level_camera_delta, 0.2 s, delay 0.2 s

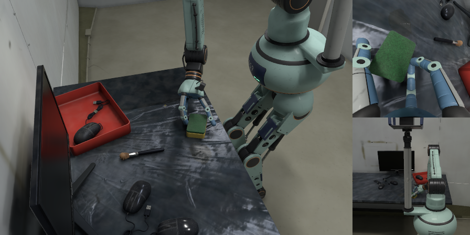R 23 766 822, -15 65 -75, -98 0 20, 57, tips 0 -96 140, 6 2 145, -7 4 145. Camera 1544, -1 67 74, 100 2 0

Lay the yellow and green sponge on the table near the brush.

R498464504500500500583t500513506i565539501m435538501
